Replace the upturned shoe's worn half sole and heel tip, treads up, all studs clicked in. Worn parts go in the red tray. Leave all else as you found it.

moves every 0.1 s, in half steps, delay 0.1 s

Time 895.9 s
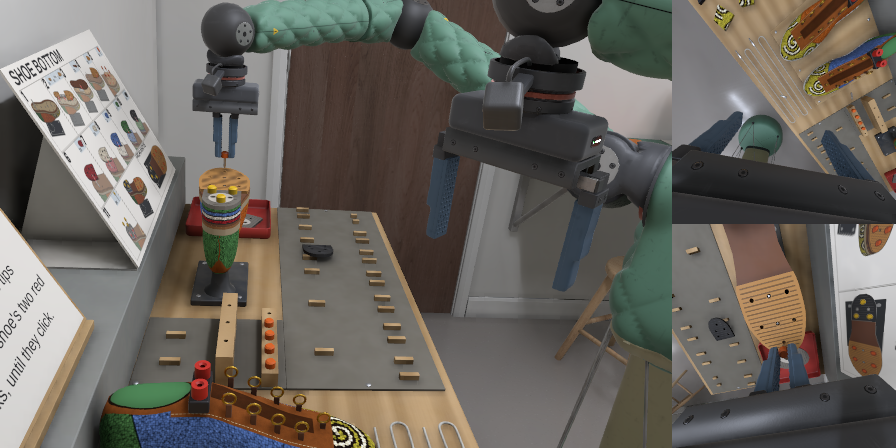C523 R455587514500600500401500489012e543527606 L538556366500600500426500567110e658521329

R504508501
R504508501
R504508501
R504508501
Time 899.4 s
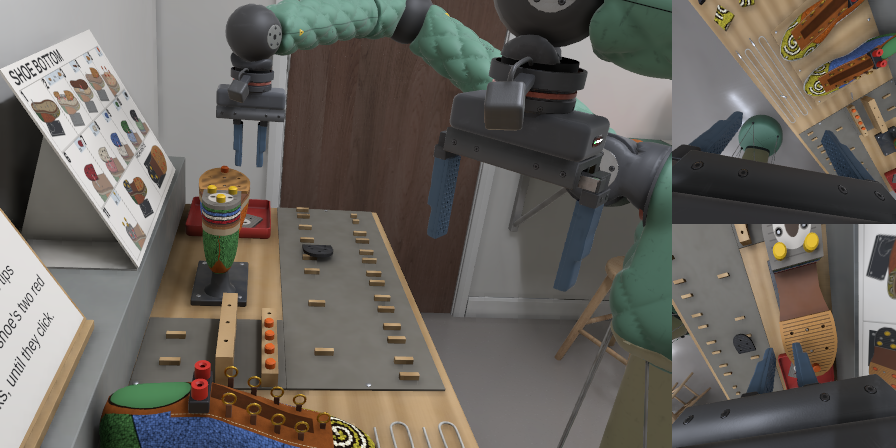C523 R471586495500600501401500489024e540523600 L538556366500600500426500567110e658521329

R554518404e461470435
R547524403
R541528403498500501500
R534538401
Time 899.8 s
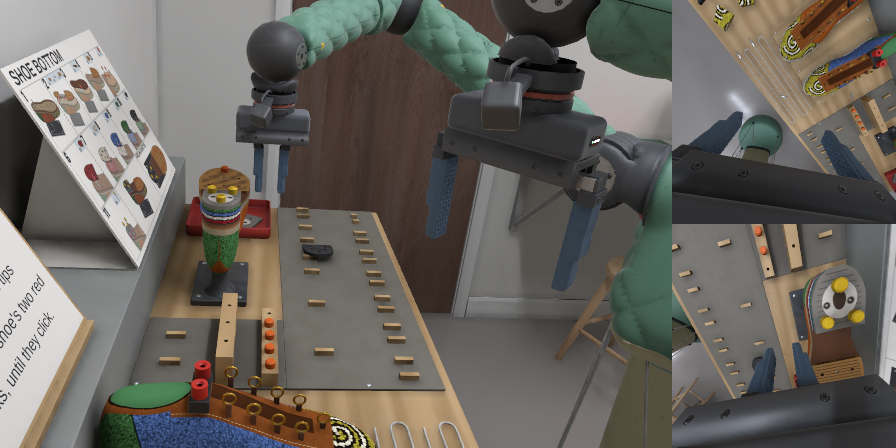C523 R482591475500600501401500489024e534515586 L538556366500600500426500567110e658521329

R525542404
R518552404
R512560410
R506572419
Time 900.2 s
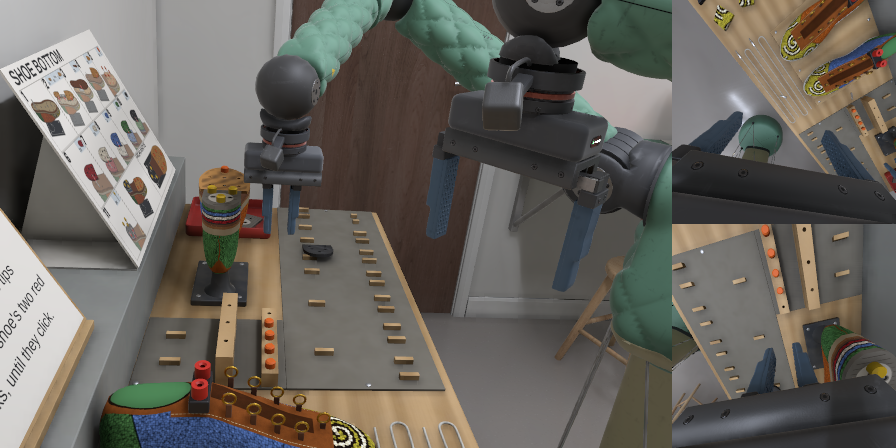C523 R486601455500600501401500489024e527508567 L538557366500600500426500567110e658521329

R499578431
R495584451
R497586470
R498566488
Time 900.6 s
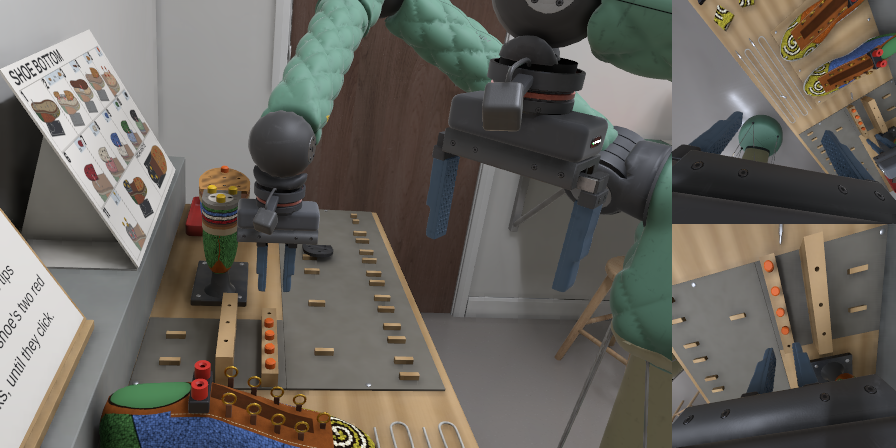C523 R486618442500600501401500489024e520510551 L538557366500600500426500568110e658520329

R501542496
R502518499
hold
hold
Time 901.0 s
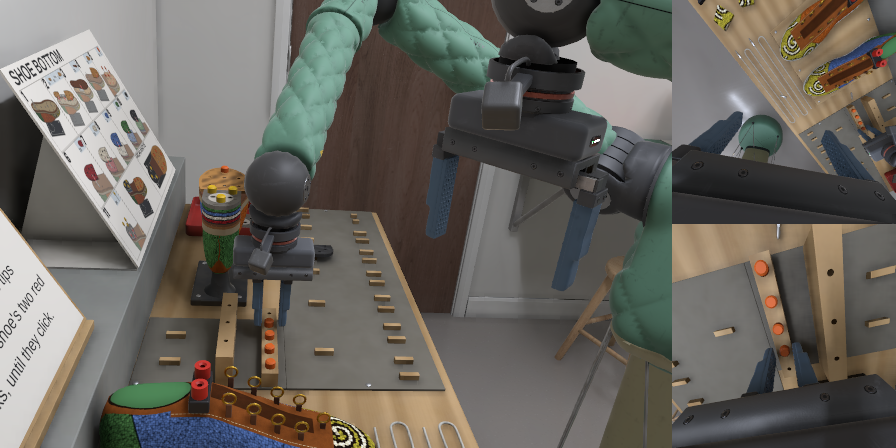C523 R485627441500600500401500489024e518511549 L538556366500600500426500567110e658520329

hold
R500498500
R500498500500500500475
hold
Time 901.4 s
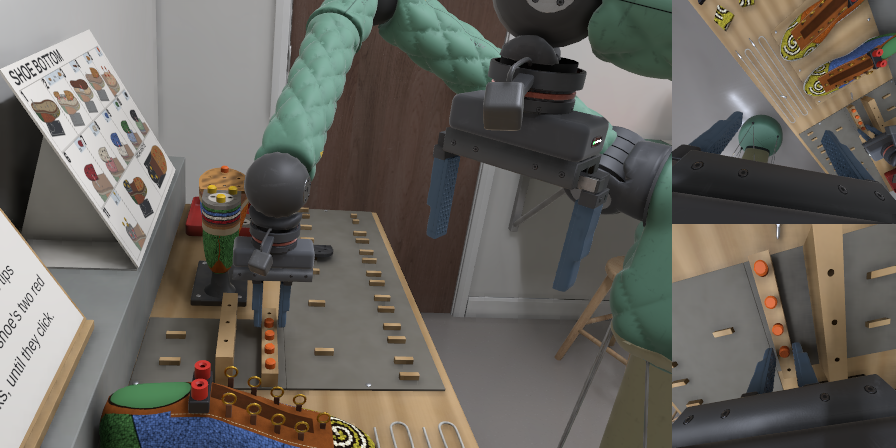C523 R485627441500600500401500489024e518511549 L538556366500600500426500567110e658520329

hold
hold
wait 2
R503494501
R503478501
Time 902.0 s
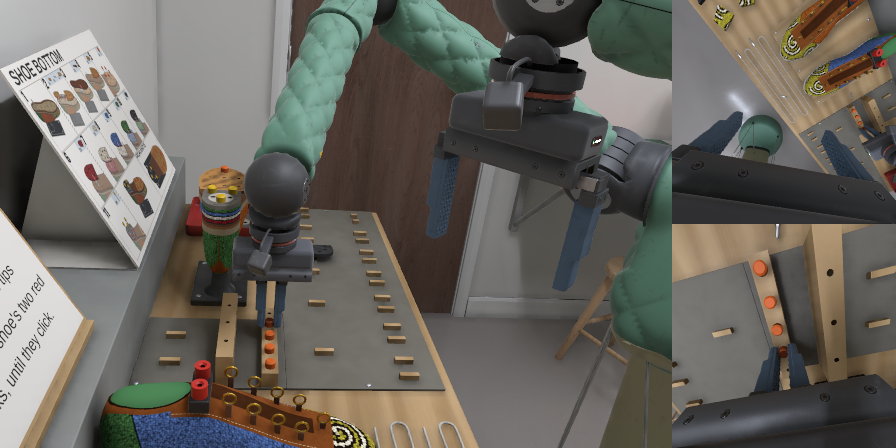C523 R485627441500600500401500489012e518511549 L538556366500600500426500567110e658520329

R503458501
R504434505
R505416511
R506406527
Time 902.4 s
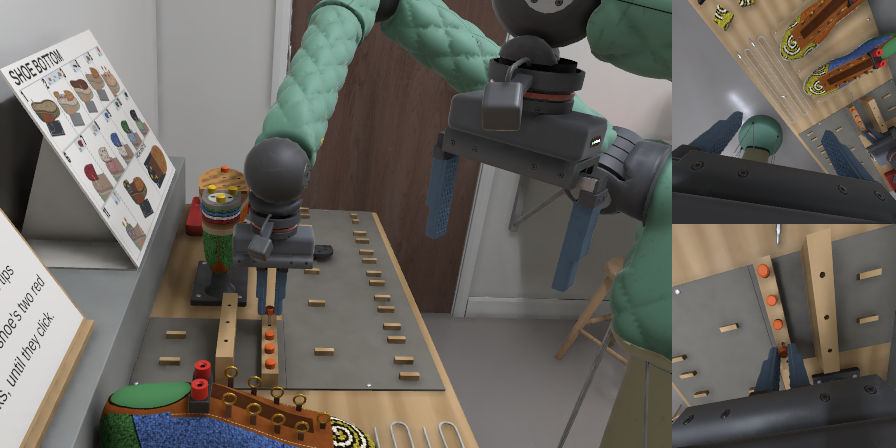C523 R485617442500600500401500489012e521508553 L538556366500600500426500567110e658520329

R505402544
R499412563
R494420575
R487430586
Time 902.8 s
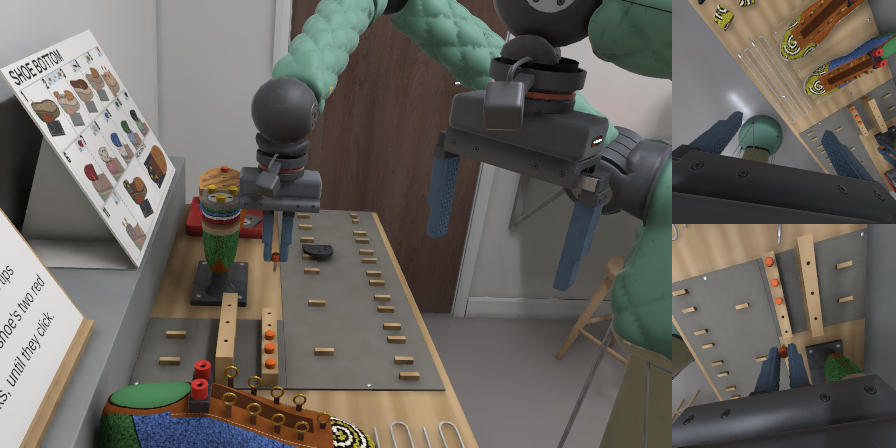C523 R485599451500600499401500489012e528508569 L538556366500600500426500567110e658520329

R480436590
R472446591
R463452591
R454460594
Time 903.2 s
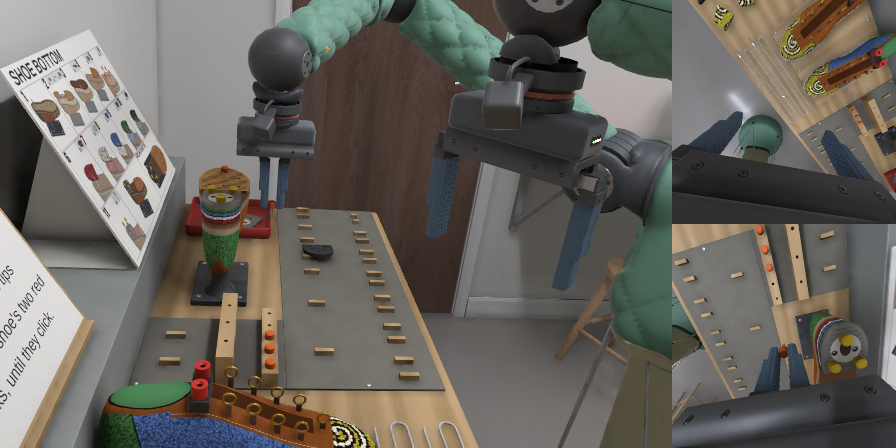C523 R480587470500600499401500489012e534515586 L538556366500600500426500567110e658521329

R449466591
R442474589
R437480587
R429488583
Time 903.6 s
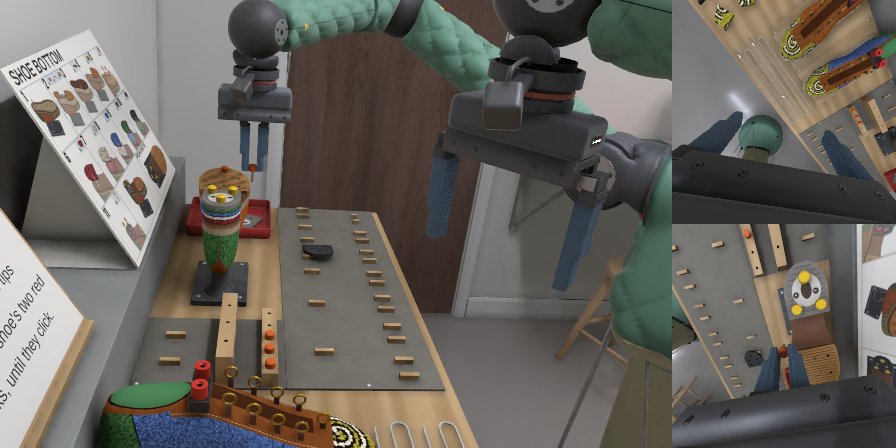C523 R468581488500600499401500489012e537523596 L538556366500600500426500567110e658521328

R426496578
R433510567
R445520553
R468528531
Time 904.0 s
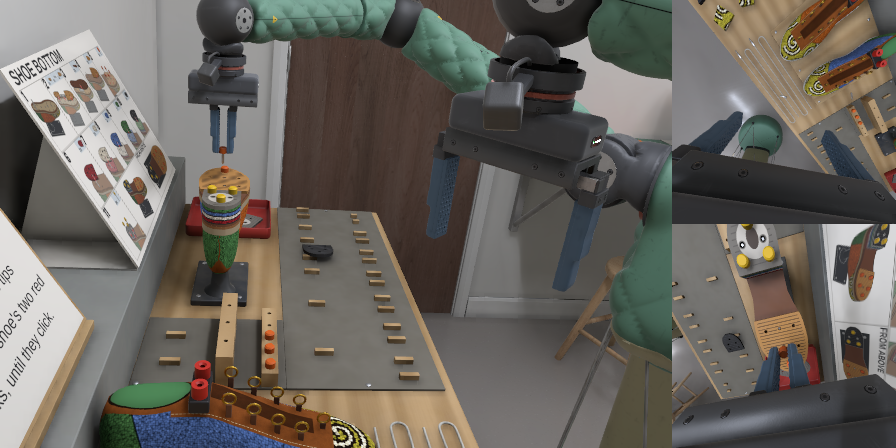C523 R454582503501600499401500489012e537528599 L538556366500600500426500567110e658521328

R489528512
R501516502
R504504501
hold
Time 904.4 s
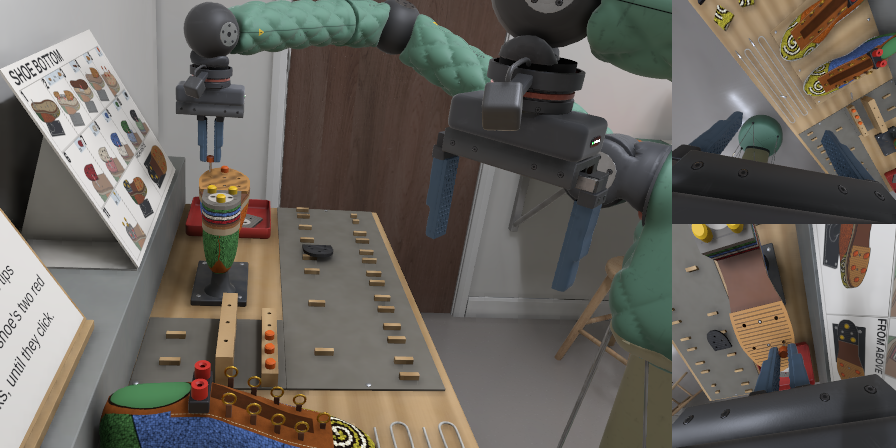C523 R450587505500600500401500489012e536530599 L538556366500600500426500567110e658521328

hold
hold
R503500501
R504506501
R504508501
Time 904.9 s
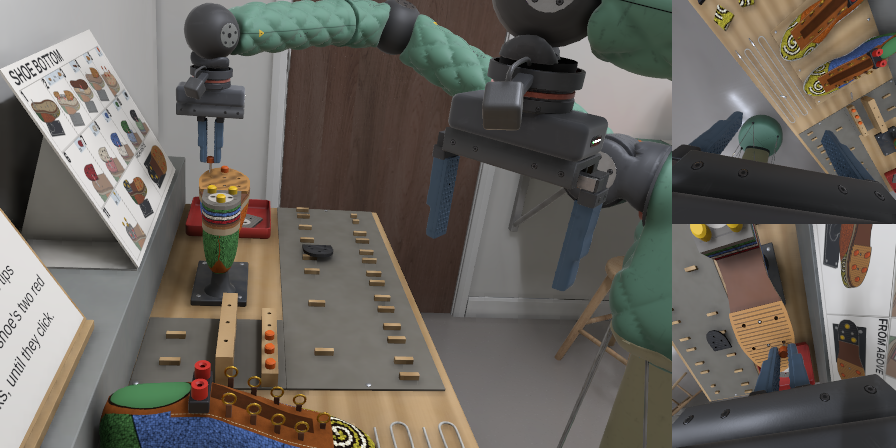C523 R450587505500600500401500489012e536530600 L538556366500600500426500567110e658521328

R504508501
R504508501
R504508501
hold
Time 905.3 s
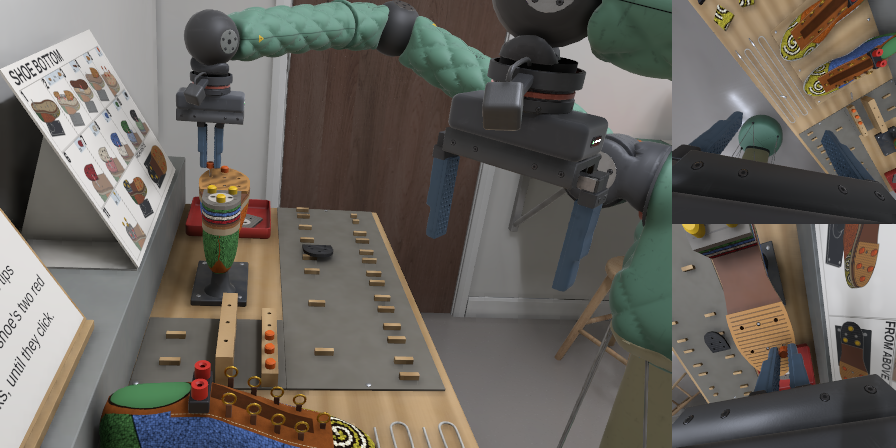C523 R450590505500600500401500489012e536531600 L538556366500600500426500567110e658521328

hold
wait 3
R505496503
hold
hold
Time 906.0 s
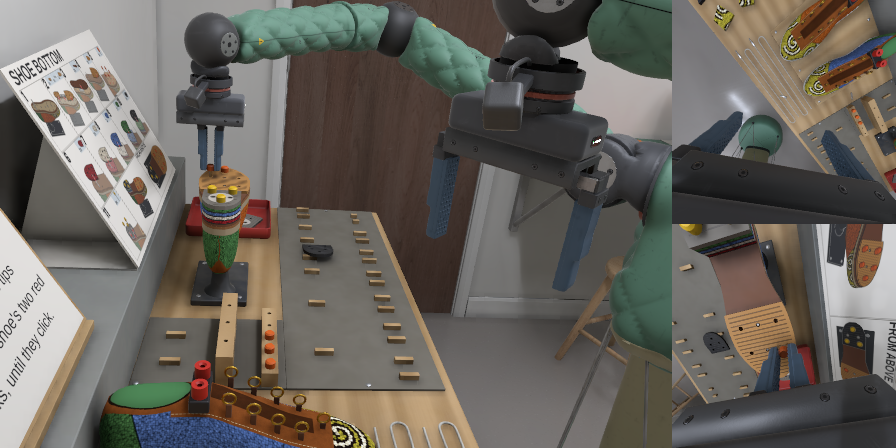C523 R451591505500600500401500489012e536531600 L538556366500600500426500567110e658521328

hold
R504506501
R504516501
R503520501
R503516501
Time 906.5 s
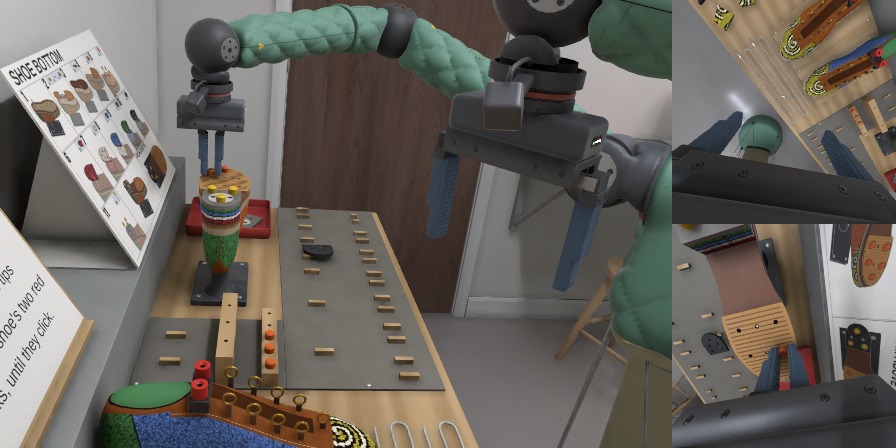C523 R450594505500600500401500489012e535533600 L538556366500600500426500567110e658521328

R504512501
hold
R504502501
R504492501
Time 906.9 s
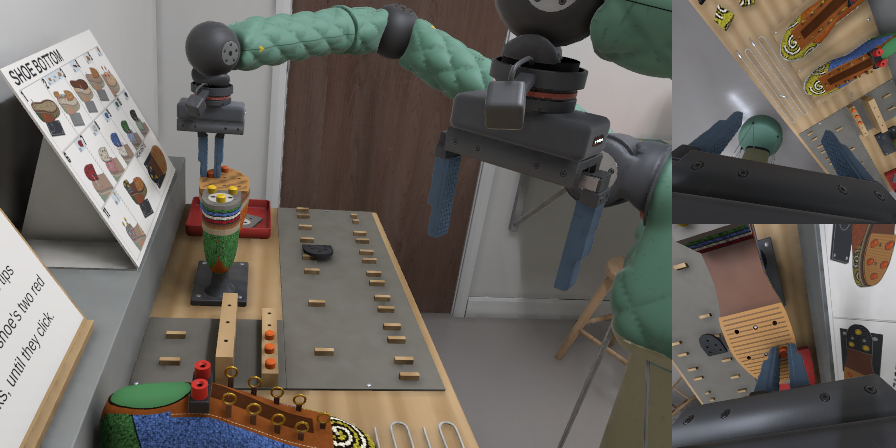C523 R450594505500600500401500489012e535533600 L538556366500600500426500567110e658521329

R504488501
hold
hold
hold
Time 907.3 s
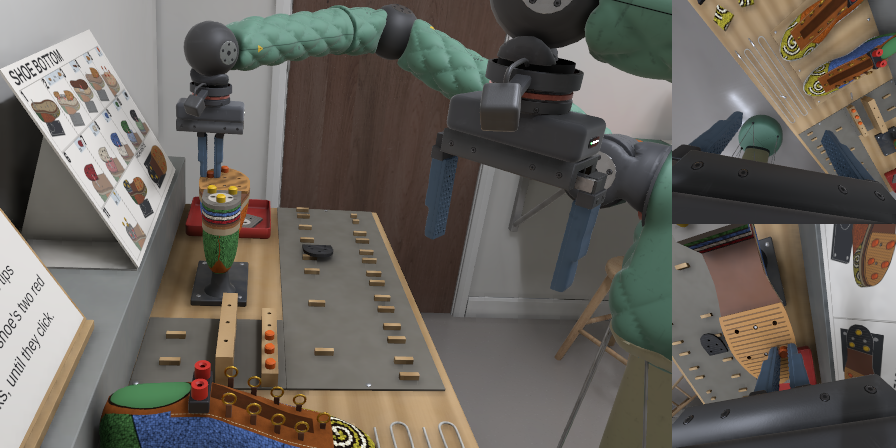C523 R450594505500600500401500489012e535533600 L537556366500600500426500567110e658521328

R504492501
R504494501500500500512
hold
hold
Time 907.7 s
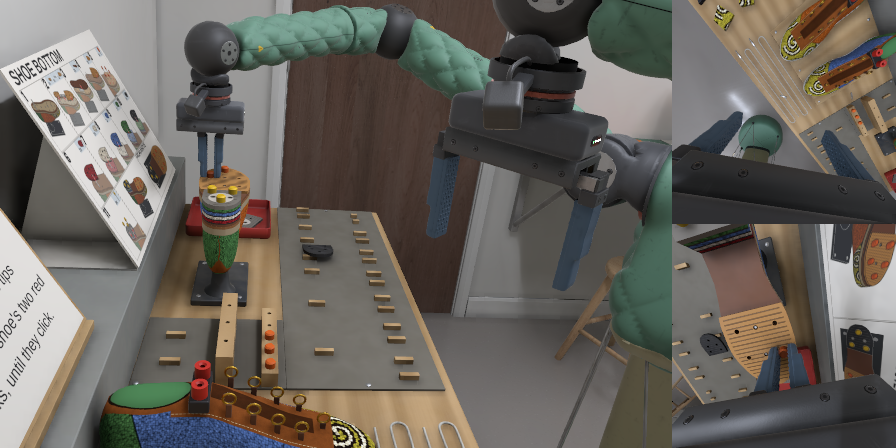C523 R451593505500600500401500489024e535532600 L538556366500600500426500567110e658521328

hold
R503496501
R504482501
R510466499
R534460487
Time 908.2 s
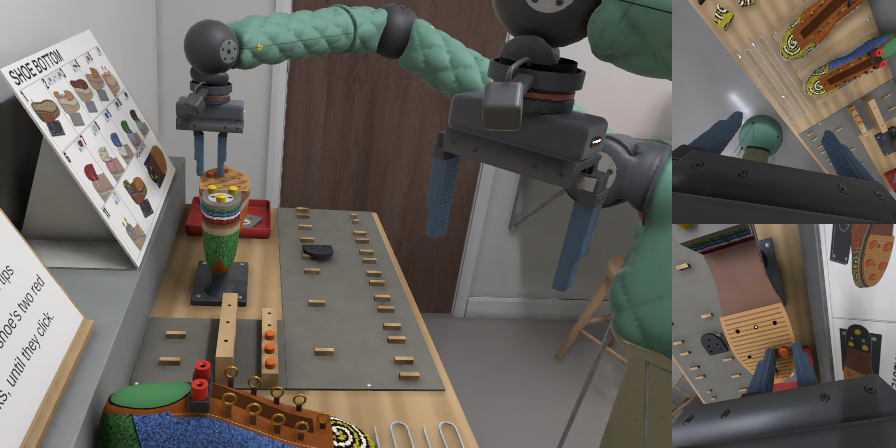C523 R451591505500600500401500489024e536531600 L537557366500600500426500567110e658521328

R560468471
R584482453
R595494441
R594506433
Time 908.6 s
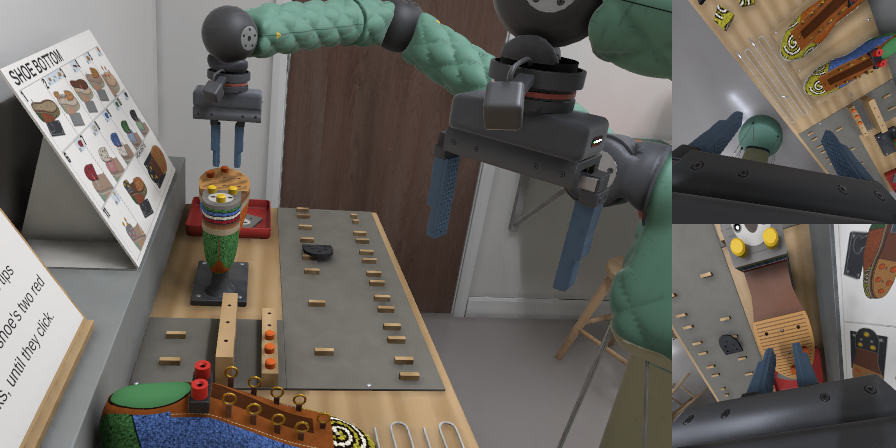C523 R463587498500600500401500489024e538527600 L538556366500600500426500567110e658521328

R589512428
R584518421
R577522417
R569528411498500501500
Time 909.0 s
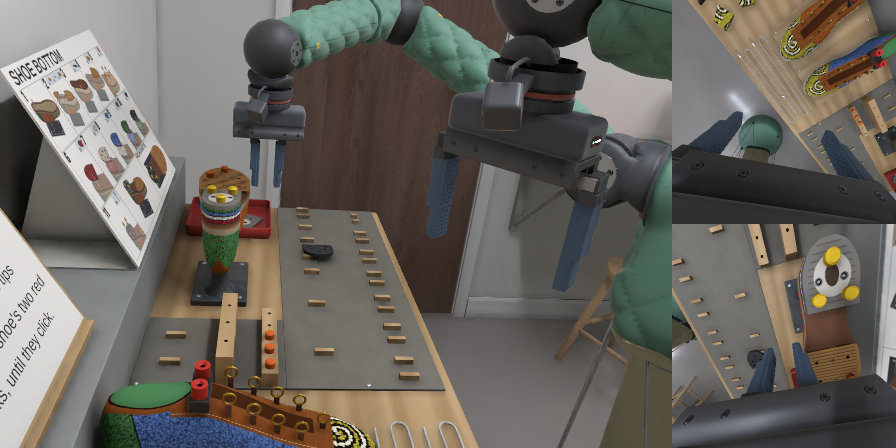C523 R481590482500600501401500489024e536522594 L538556366500600500426500567110e658521329

R559534406
R546540400
R531544398
R517548398
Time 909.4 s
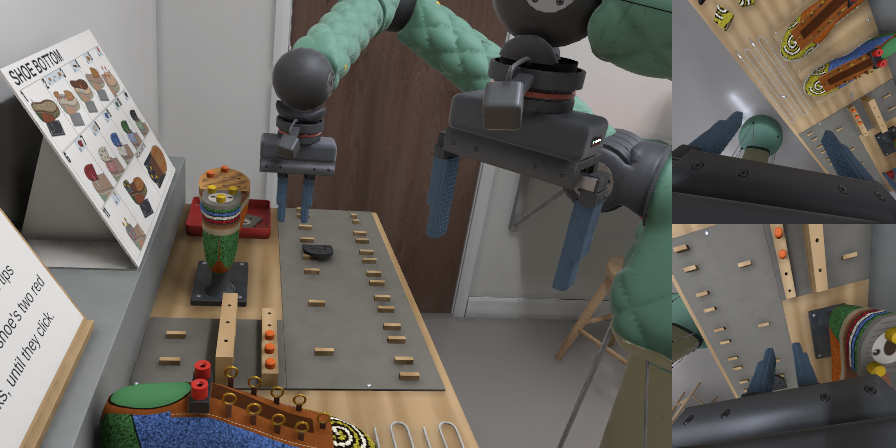C523 R491598462499600501401500489024e529512577 L538556366500600500426500568110e658521329

R503552403
R489560405
R478566410
R473572427
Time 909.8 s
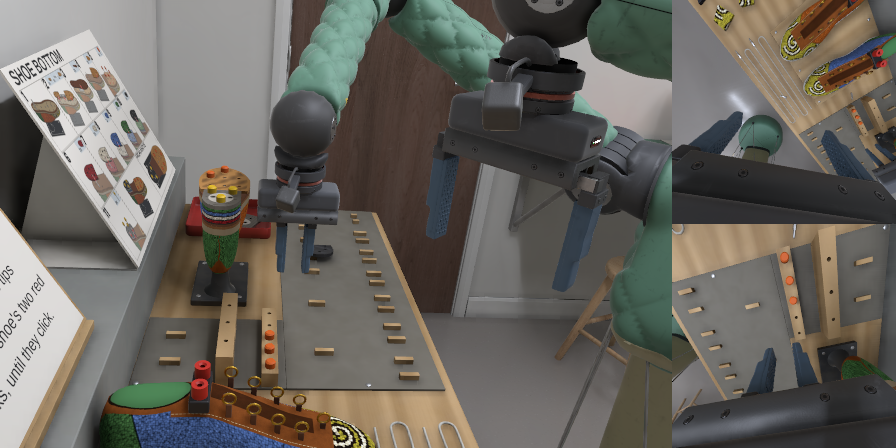C523 R491610442500600501401500489024e522508553 L538556366500600500426500568110e658521329

R474574445
R485564471
R495544491
R500520500
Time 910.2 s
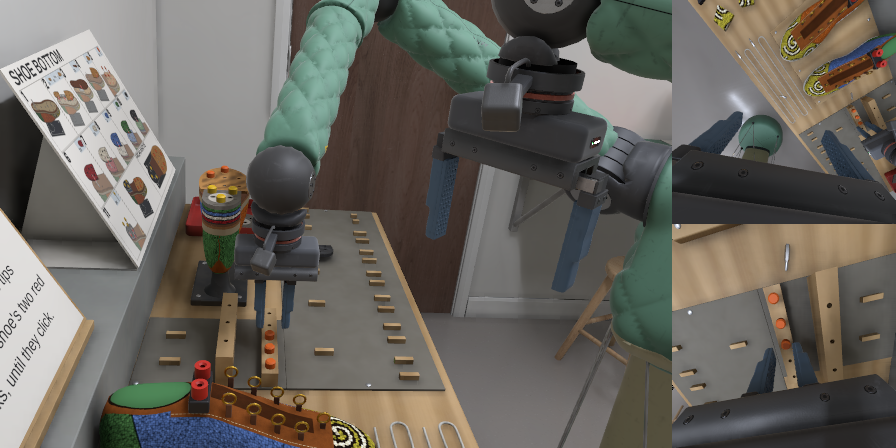C523 R487625433500600500401500489024e517510542 L537557366500600500426500568110e658520329

hold
hold
hold
hold
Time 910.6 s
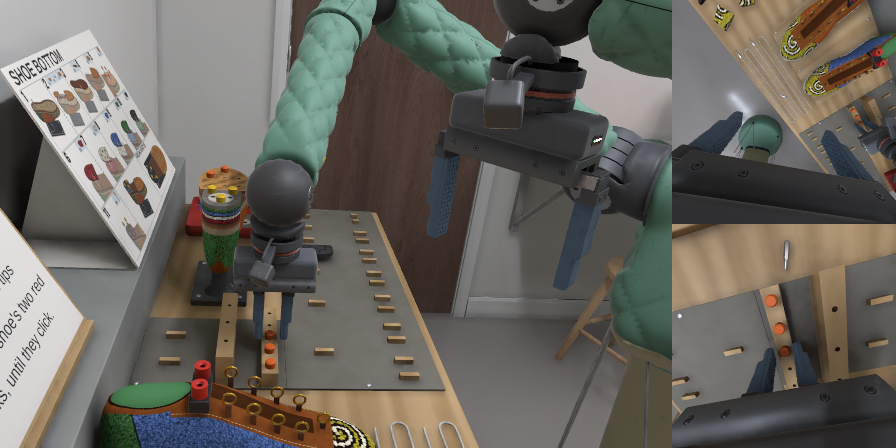C523 R487626433500600500401500489024e516511541 L538556366500600500426500567110e658520329

hold
R501498502
hold
R500496500
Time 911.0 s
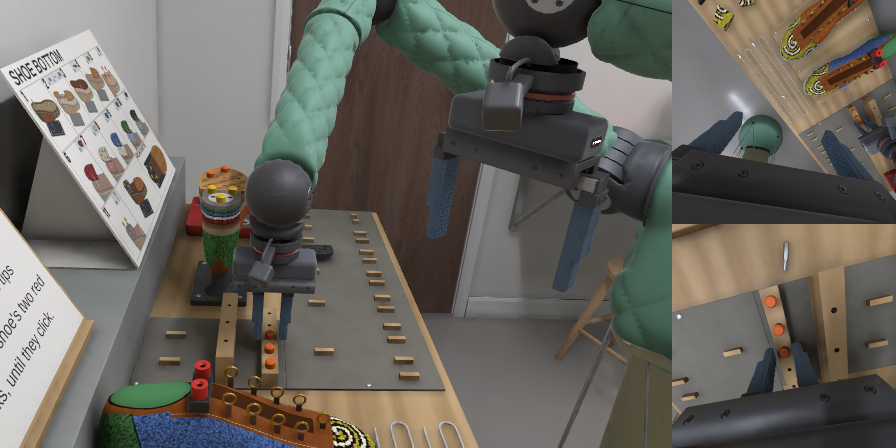C523 R486627433500600500401500489024e516511542 L538556366500600500426500567110e658520329

hold
hold
hold
R504496501
R504496501500500500475
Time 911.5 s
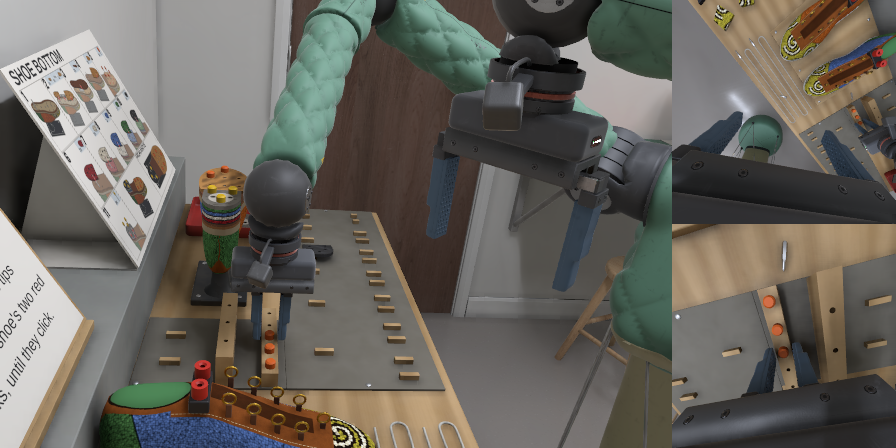C523 R486627433500600500401500489024e516511541 L538556366500600500426500567110e658520329

hold
hold
hold
hold
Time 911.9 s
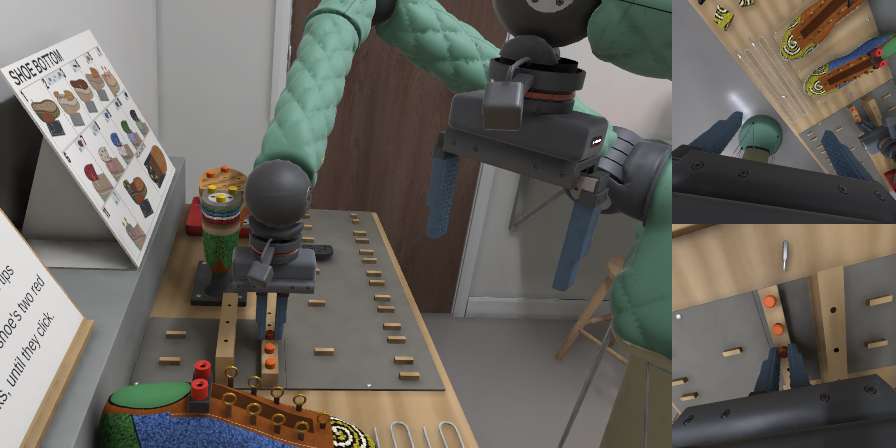C523 R486627433500600500401500489012e516511541 L538556366500600500426500567110e658520329

hold
R504494501
R504478501
R503460501
R504442507
R508434518
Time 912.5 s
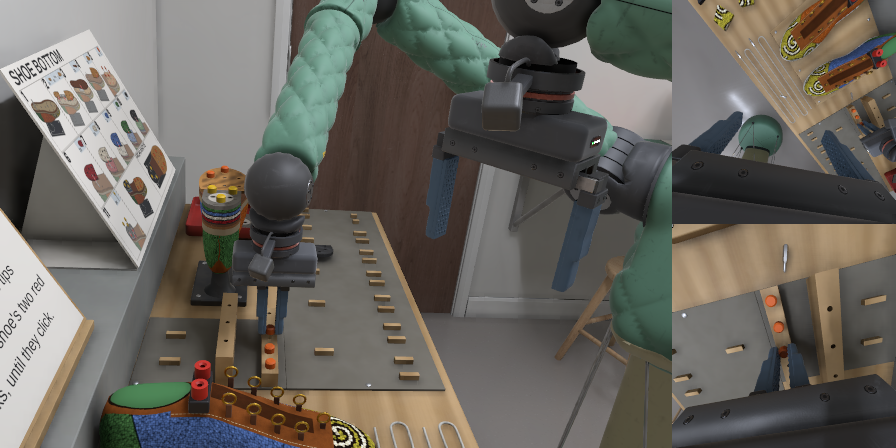C523 R486622433500600500401500489012e518509544 L538556366500600500426500567110e658520329

R512426545
R513426569
R510430587
R504432593e522526592
